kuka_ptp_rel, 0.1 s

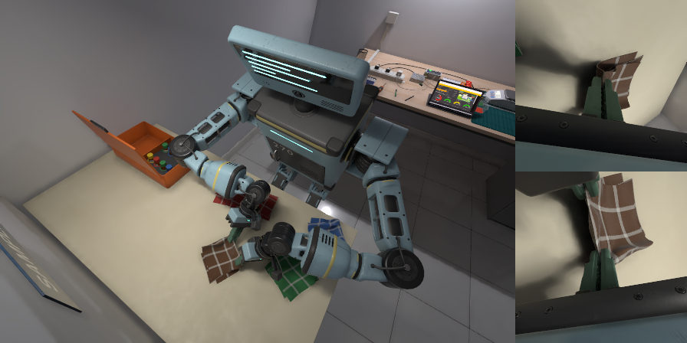R joints 103 14 -96 115 39 -99 36, 469 -10 38, 58 -7 -81, 73 -41 55, 3. L joints 96 40 -83 114 -124 58 134, 514 66 39, 37 -44 -82, 72 -42 55, 3. Torso joints 388. Base. Camera 744 262 831, -56 -37 -74, -61 79 6

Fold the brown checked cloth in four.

R: PTP_REL {A1 -0.06, A2 0.02, A3 0.06, A4 0.01, A5 -0.01, A6 0.06, A7 0.03}
R: GRIP(29.7)
L: PTP_REL {A1 0.05, A2 -0.15, A3 -0.01, A4 -0.23, A5 0.18, A6 0.03, A7 -0.17}
L: GRIP(30.3)
